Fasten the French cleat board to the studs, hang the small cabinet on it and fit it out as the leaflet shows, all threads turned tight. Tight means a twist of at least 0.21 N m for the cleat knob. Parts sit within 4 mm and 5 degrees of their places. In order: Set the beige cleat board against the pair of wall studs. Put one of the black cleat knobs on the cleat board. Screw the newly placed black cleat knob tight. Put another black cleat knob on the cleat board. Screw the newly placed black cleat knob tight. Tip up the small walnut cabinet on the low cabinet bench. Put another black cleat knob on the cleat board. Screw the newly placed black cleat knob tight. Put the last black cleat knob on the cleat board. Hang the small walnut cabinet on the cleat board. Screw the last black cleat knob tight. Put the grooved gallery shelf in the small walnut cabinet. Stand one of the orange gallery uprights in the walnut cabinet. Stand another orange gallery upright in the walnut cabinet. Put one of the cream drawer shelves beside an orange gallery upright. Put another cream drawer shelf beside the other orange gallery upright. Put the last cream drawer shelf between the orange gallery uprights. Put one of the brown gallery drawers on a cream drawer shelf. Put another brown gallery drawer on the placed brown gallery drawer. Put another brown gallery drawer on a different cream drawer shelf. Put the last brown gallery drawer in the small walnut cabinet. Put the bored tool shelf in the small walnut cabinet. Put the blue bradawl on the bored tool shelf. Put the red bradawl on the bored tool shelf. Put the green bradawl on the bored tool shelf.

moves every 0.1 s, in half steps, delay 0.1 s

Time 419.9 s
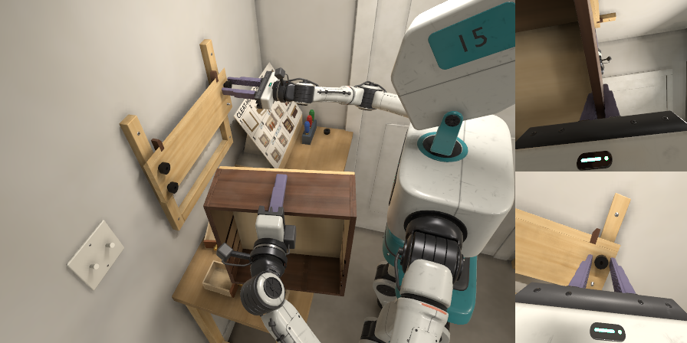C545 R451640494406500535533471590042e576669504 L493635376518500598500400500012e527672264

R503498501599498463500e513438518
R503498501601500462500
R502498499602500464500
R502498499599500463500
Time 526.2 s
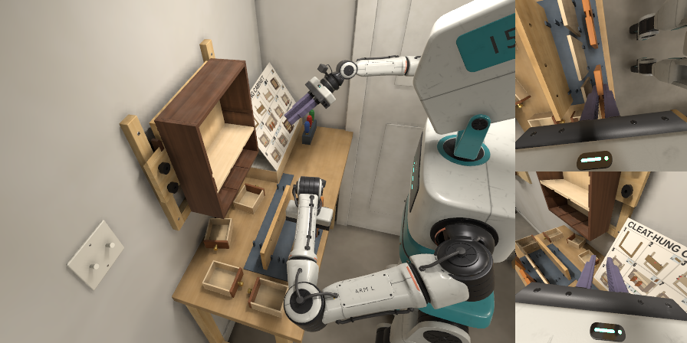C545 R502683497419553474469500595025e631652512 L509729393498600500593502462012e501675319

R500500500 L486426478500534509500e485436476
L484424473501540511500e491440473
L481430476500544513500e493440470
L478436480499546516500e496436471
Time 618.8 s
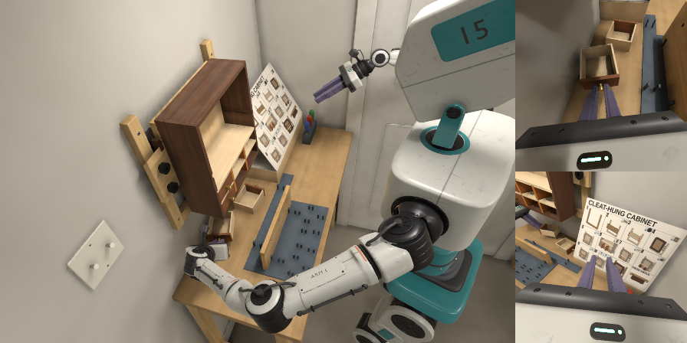C545 R531683526415553497497500600024e660650505 L433747412505572570600493500015e481671319

L587462528497468475500e502450460
L590460528497468475500
L584460527497470478500
L575462528496470481500e494446499
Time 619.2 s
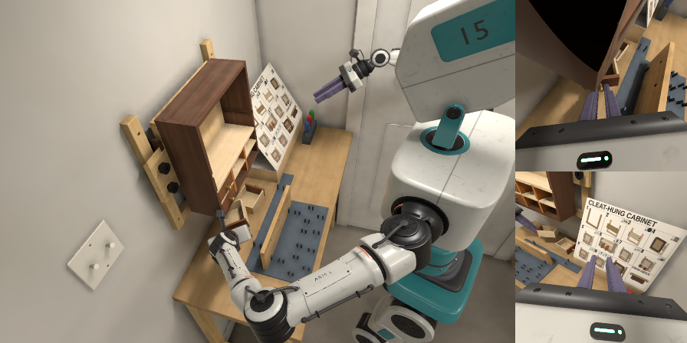C545 R531683526415553497497500600024e660650505 L451739417500573569594477524015e482661310

L570464527496472483500e493448507
L564464526495474486500e496466505
Re500500500 L560466524497474488500e498490504
L561462526496472491500
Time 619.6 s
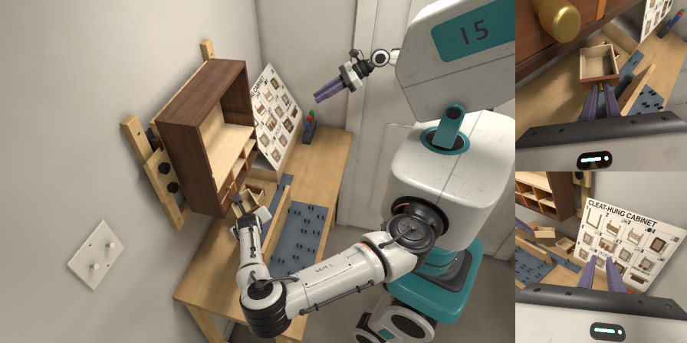C545 R531683527415553497497500600024e660650505 L464732422495575566586469541015e481651311

L565456531497470492500
L565448535498466497500
L568444539496464498500
L566440540496462501500
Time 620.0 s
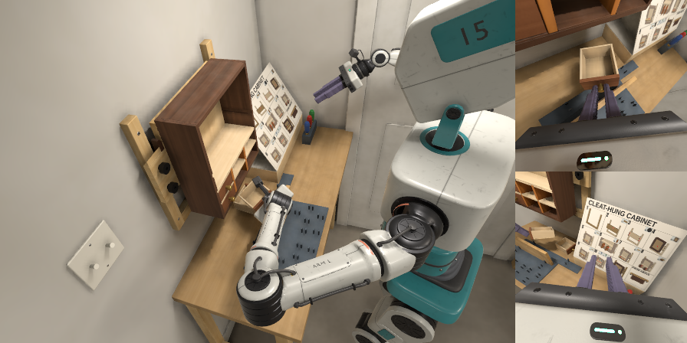C545 R531683526415553497497500600024e660650505 L480721430482578560570467563015e479650316

L564440541495462506500
L561440543493464512500e491464647
L555438545491464516500
L547440543489464520500
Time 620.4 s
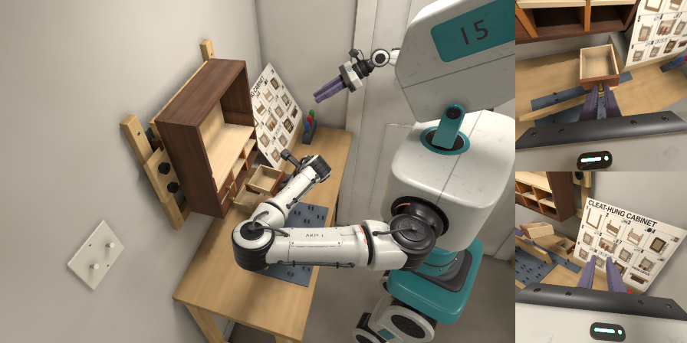C545 R531683526415553498497500600024e660650505 L492709438464578551554473580015e475646341

L539442543485464525500
L530448540485470527500e571448646
L519458535484476526500e575444613
L506470527487484521500e564452575
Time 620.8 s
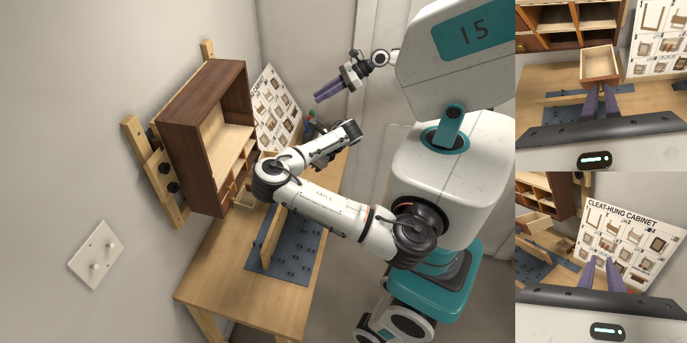C545 R531683527415553497497500600024e660650505 L501696448438573528533492594015e486635377

L498482518493490515500e544466543
L492492510497496509500e525476519
L492496506e513480505
L493498505500500500500e504486499
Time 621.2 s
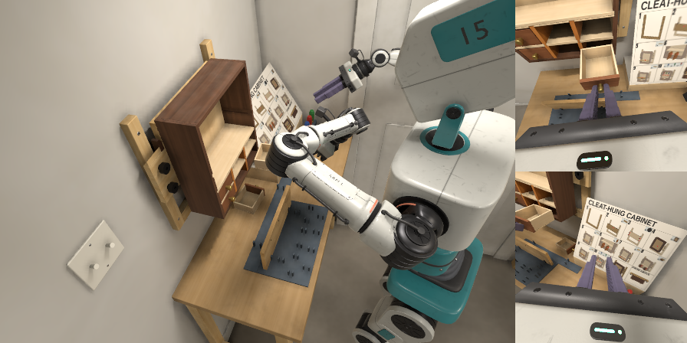C545 R531683526415553497497500600024e660650505 L501692452429568519526500597015e497627388

hold
hold
hold
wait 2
L496502501
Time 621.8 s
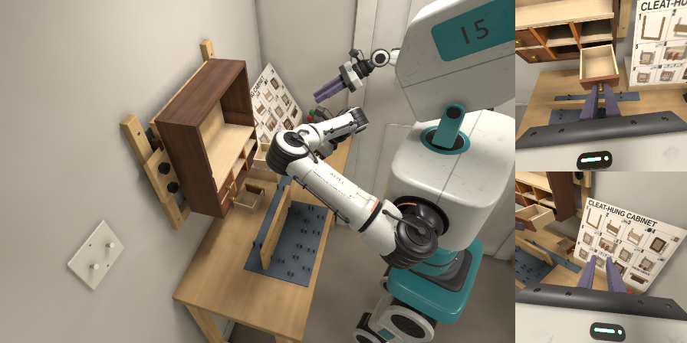C545 R531683526415553497497500600024e660650505 L500692452430568519526500597015e497626388

L491504501
L488504503
L486502505
L486500505
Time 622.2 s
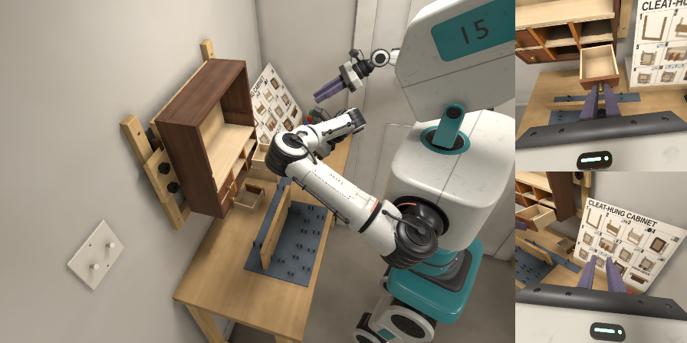C545 R531683526415553497497500600024e660650505 L498693453430568519526500597015e497626387

L489500505
L493500507
L496500508
L493498507
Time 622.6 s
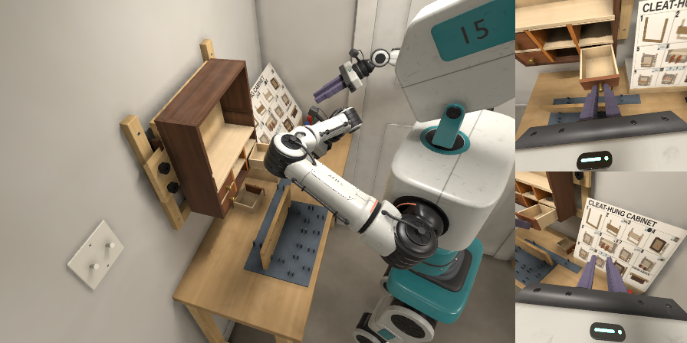C545 R531683526415553497497500600024e660650505 L496693454430568519526500597015e496627387

L486498505500502500500
L478500503500506500500
L471500500500510500500
L464498500499510498500
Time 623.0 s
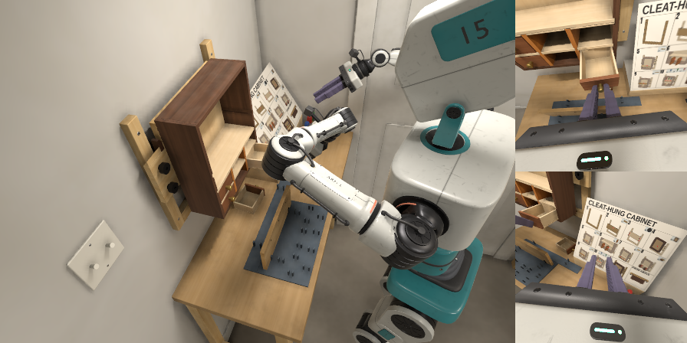C545 R531683526415553497497500600024e660650505 L492693455430568521528500596015e495627385

L457498505499508498500
L454498510e487498477
L453500513500502500500e490498482
L454498514
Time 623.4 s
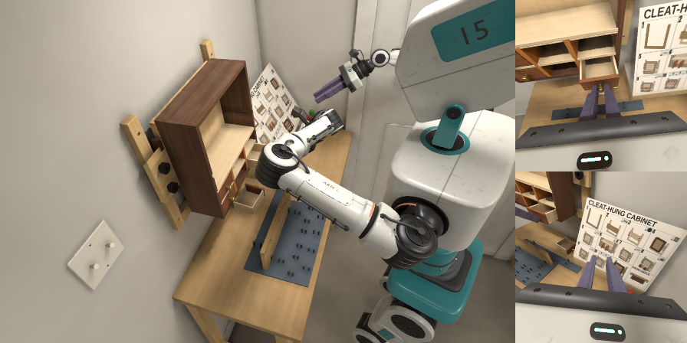C545 R531683526415553497497500600024e660650505 L483693456432569524533500594015e490627379

L455500516
L461500514
L466500511
L474500508
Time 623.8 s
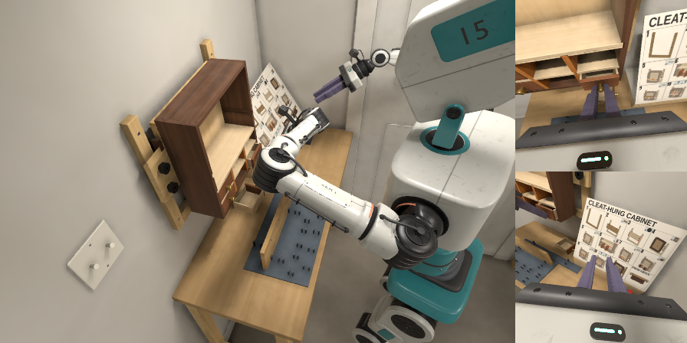C545 R531683527415553497497500600024e660650505 L474693459432569524534500594015e489628377

L480500506
L486500505
L491500504
L495500503
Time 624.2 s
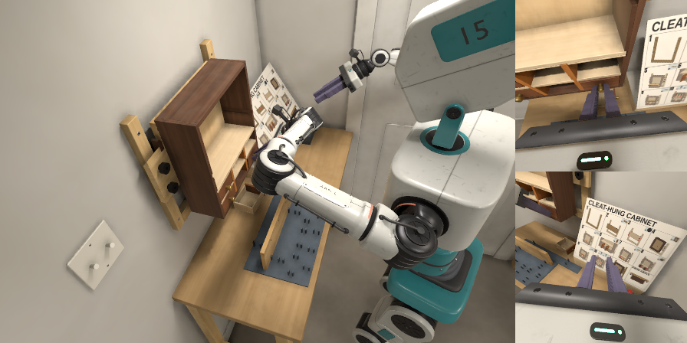C545 R531683527415553497497500600024e660650505 L470693461432569524534500594015e488629377

L498500501
hold
hold
hold
L500500500500500500517
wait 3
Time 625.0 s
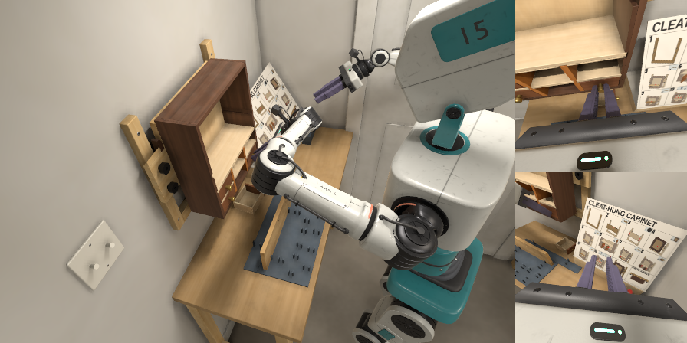C545 R531683526415553497497500600024e660650505 L470693461432569524534500594015e488629377

hold
L500500500
L503498501
L506492498
L515490494499500498500
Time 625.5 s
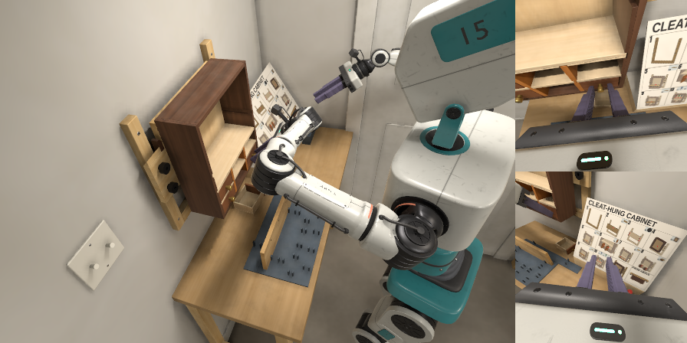C545 R531683526415553497497500600024e660650505 L470692461432569524533500594032e488629377

L522492490498502494500e501486494
L526506485495502489500
L525526480493502483500
L519554478490504478490
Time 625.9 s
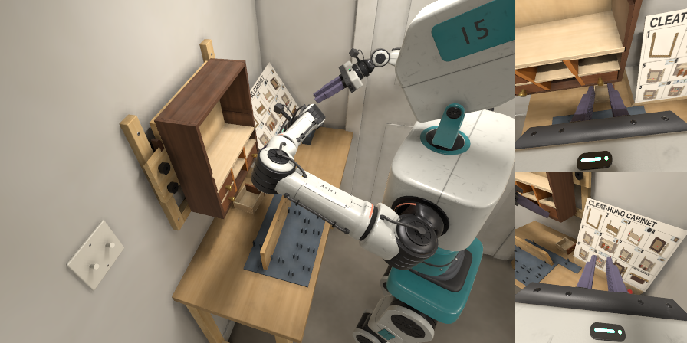C545 R531683526415553497497500600024e660650505 L475693458437574523535500594032e488627376

L505574479490506475500
L491588480490506475500e479542480
L479592480492504481500e482542481
L472590483495502486500e484548484
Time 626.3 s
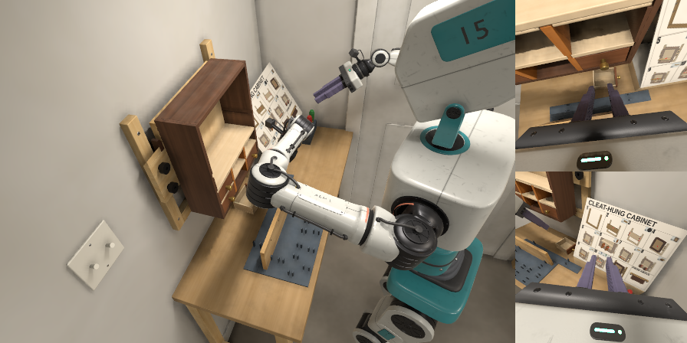C545 R531683526415553497497500600024e660650505 L475709454451585519538501592032e484634372

L464588486496502491500e486550483
L458586488498504494500e489548488
L456586492501504497500e492544488
L457578493503504501500
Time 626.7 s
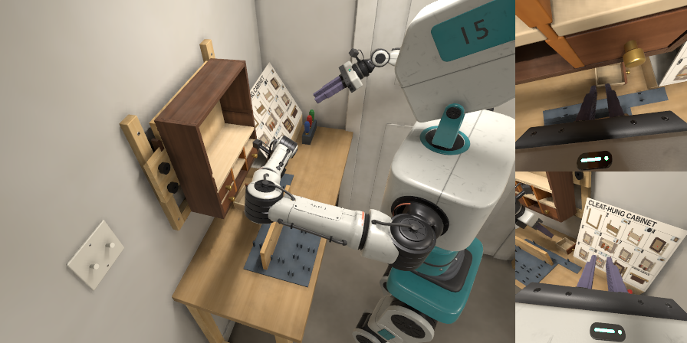C545 R531683527415553497497500600024e660650505 L468726451457589518540501592022e481645369

L461568495502504503500
L468552500503504505500
L479536502503504505500
L488520501
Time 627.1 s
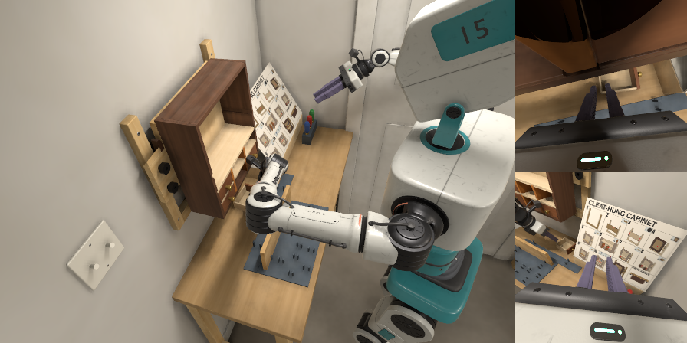C545 R531683526415553497497500600024e660650505 L459742450456587521543500590022e481653368

L496508501501502502500
hold
hold
hold
hold
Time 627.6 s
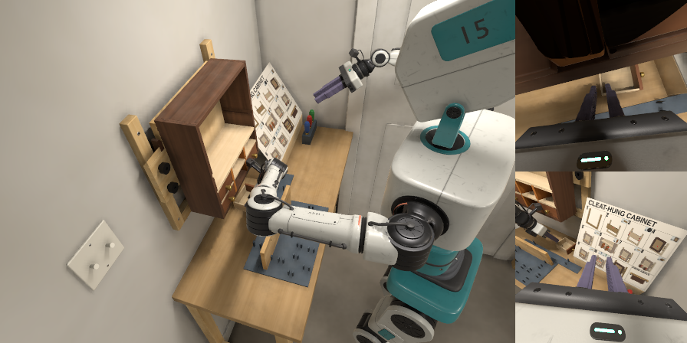C545 R531683526415553497497500600024e660650505 L458744450455587522544500590022e481655367

L497506502
L491516504
L487524506
L486528507
L484528509e507514514
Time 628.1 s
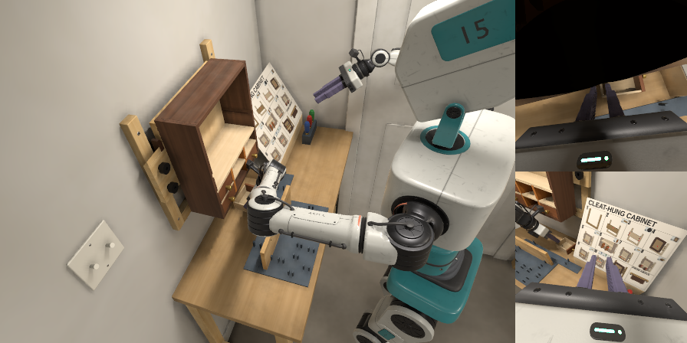C545 R531683526415553497497500600024e660650505 L457746451456587522544500590022e481657368

L485528510501500502500e509514516
L486524507
L489520505500500500478
hold
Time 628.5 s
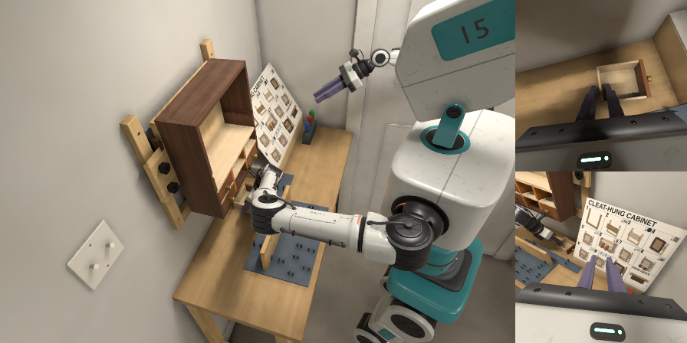C545 R531683527415553497497500600024e660650505 L453753453455587522544500590022e483661371

hold
L500500500
hold
hold
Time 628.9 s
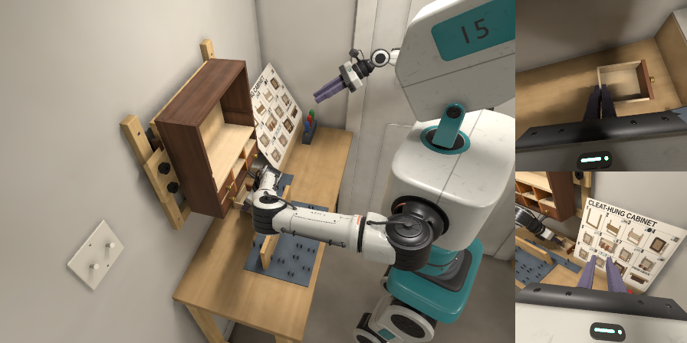C545 R531683526415553497497500600024e660650505 L452754453455587522544500590005e483662372

hold
L500494500
L503488501
L511474502500504500500
L524460503499508498500
L539444505498512494500
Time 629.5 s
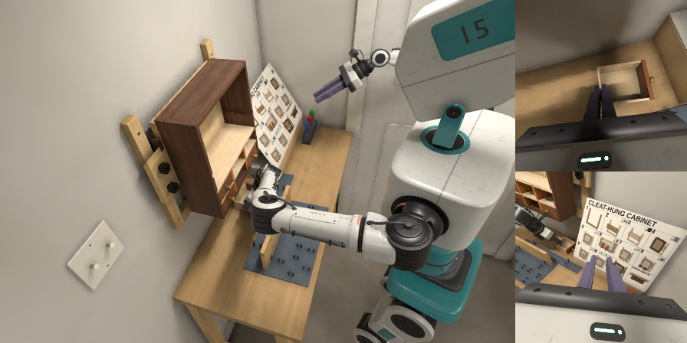C545 R531683526415553497497500600024e660650505 L453753453455587522544500590004e483660371

L553434507499518491500e489454483
L567428510499524491500e490448485
L574426510498526489500
L578426515499528488500
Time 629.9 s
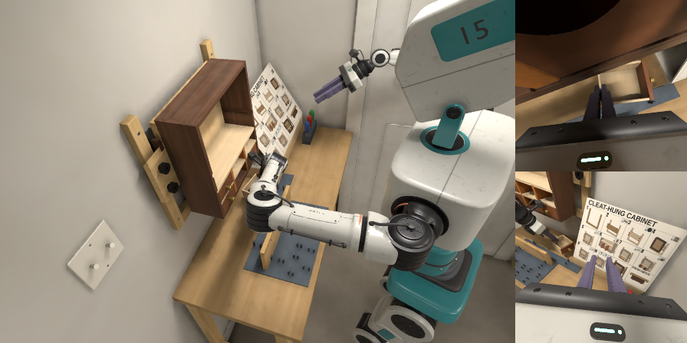C545 R531683526415553497497500600024e660650505 L464738455463589527556499583004e481651367

L579428516499530488500
L580432521501532487500
L579436526502536489500
L575450531503538491500e505480507
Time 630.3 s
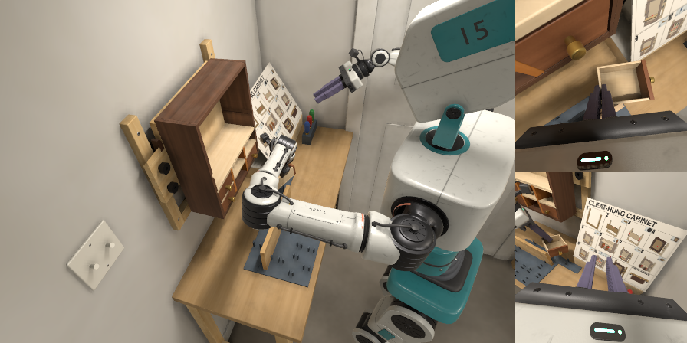C545 R531683526415553497497500600024e660650505 L482722458477591533573493568004e480643365

L569468537503540491500e505490511
L558492543504542492500
L548516545507544495500
L540540545509544499500
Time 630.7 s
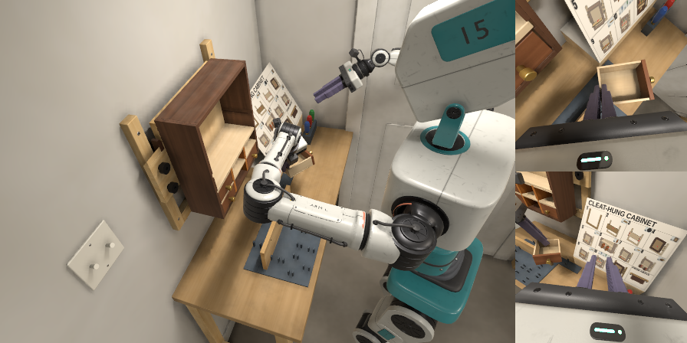C545 R531682526415553497497500600024e660650505 L496715466494592540589487543004e481642368

L534556542508542502500
L531564542509542506500
L532568539508542509500e516546528
L534568532510542510500e519542531
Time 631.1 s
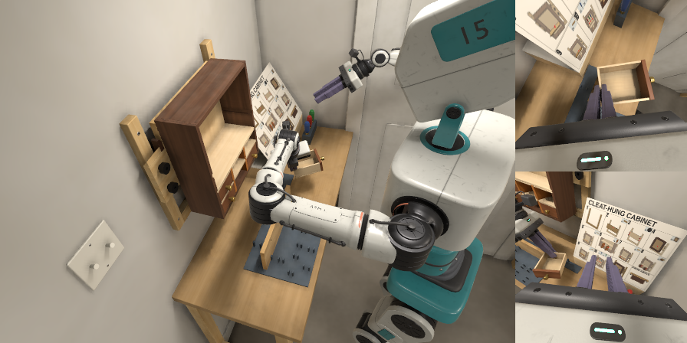C545 R531683526415553497497500600024e660650505 L504726476507589544599487511004e483652374

L538564527510540510500
L539560522508538512500
L538554517508534512500
L531548513507526507500
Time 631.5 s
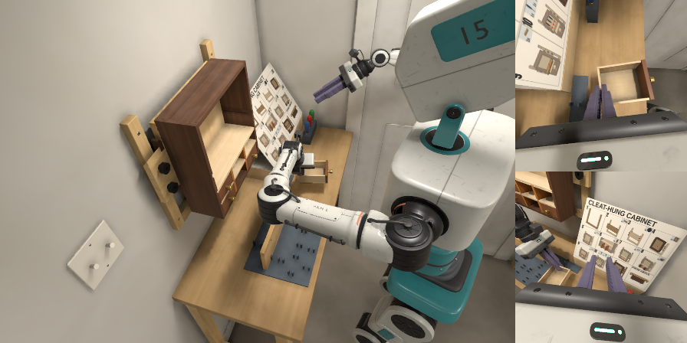C545 R531683526415553497497500600024e660650505 L512741482514588546598495480004e488662380

L520544508506516505500
L512538504502508503500
L504530502
L500522500
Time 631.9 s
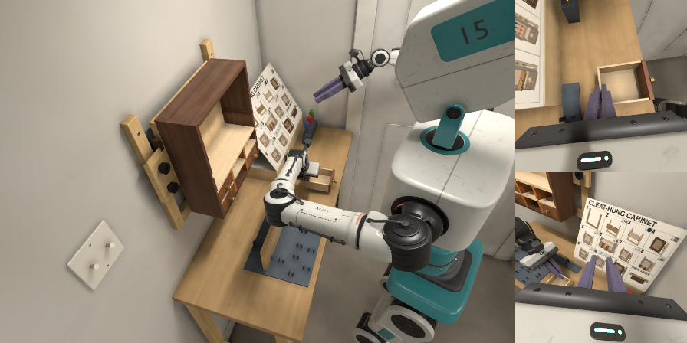C545 R531683526415553497497500600024e660650505 L517750484517587547594500466004e491669383

L499516498
L500508500
L500502500
hold
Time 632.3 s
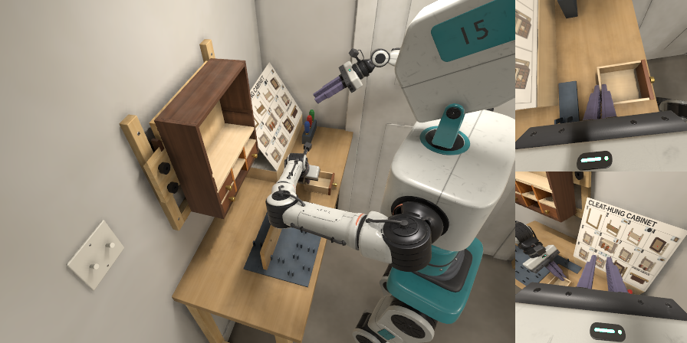C545 R531683526415553497497500600024e660650505 L517754484517587547594500466004e492671383

L500500500
hold
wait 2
R502504496506496498508 L500500500500500500518
R503510491512492497500
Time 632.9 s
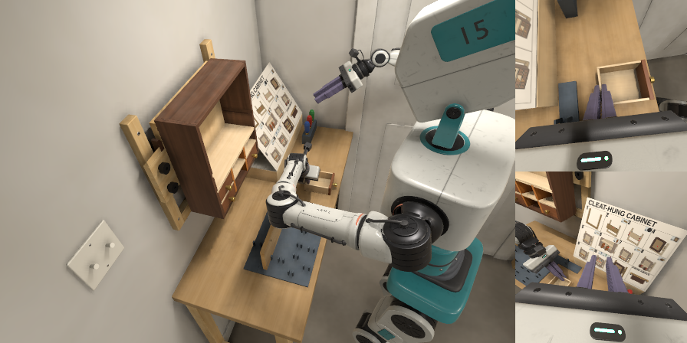C545 R531683526415553497497499600024e660650505 L517754484517587547594500466004e492671383

R506520484521488495500
R507528478529482492500
R509536470536476490500
R511540466543472488500
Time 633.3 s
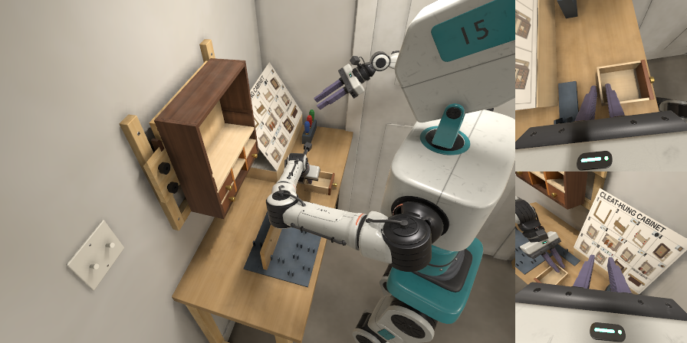C545 R532687523418557498485482597032e660650505 L517754484517587547594500466022e492671383

R511542466544470487500 L499494496
R511542466543470488500 L497486492
R512542465541468486500 L495474486e484476487
R513542467541468486500 L491464477e476468475
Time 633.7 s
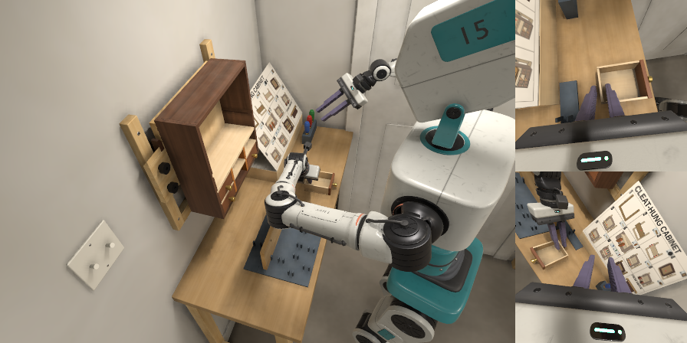C545 R534696516423564500464457583032e661651505 L517753483517587547594500466022e491670382

R512542465540466487500 L488452465501498502500e469462465
R512542465539464486500 L484442452502496503500
R511540466538464484500 L481438440505492504500
R511540466536464485500 L477436431506488505500
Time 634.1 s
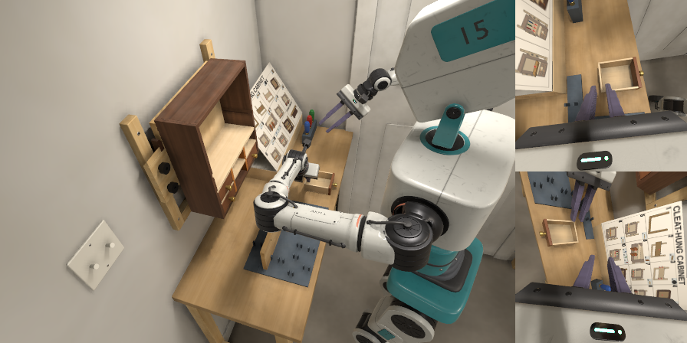C545 R537705508430571502441440554032e659652505 L515743476514586548595502468022e485662375

R512542465536462485500 L474436423507486507500
R512542465536462485500 L470438421507486507500
R512540465533462485500 L466440419506486505500e478466404
R512542465533460485500 L464442418507484503500e487468403
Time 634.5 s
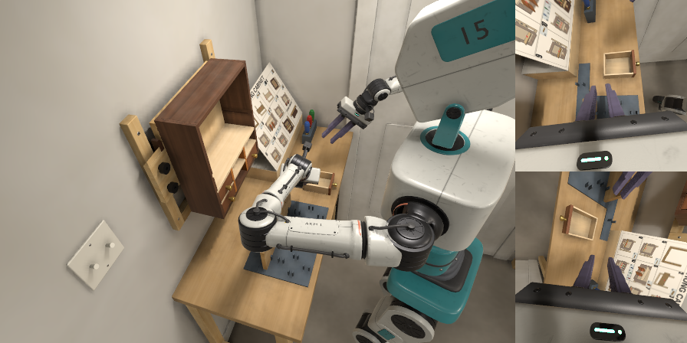C545 R540715500439579504422439513032e656653507 L508727458504583555597510479022e477653356

R512542465533458485500 L462446417507484503500e493470398
R512540465532458483500 L460450416507484503500
R511538466529458482500 L456450414507482503500
R512542465528458484500 L453454413507482500500
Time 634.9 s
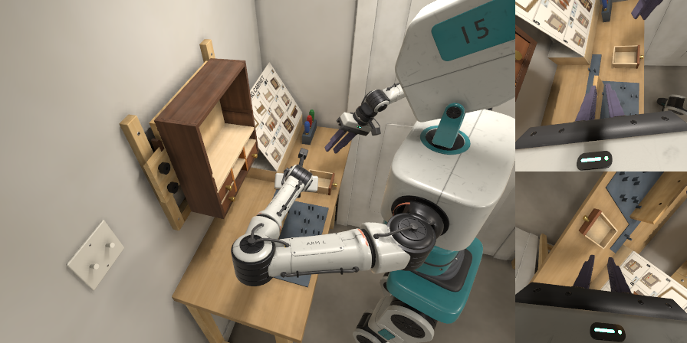C545 R543724492447584506418450473032e651654509 L500715439494580560599513492022e476647334

R513542467528458484500 L451456415507482500500
R513540467526456482500e461506510 L448458414507482500500
R512540465525454483500e455500509 L446462414509480499500
R512540465525454483500e454506507 L443464413509480496500
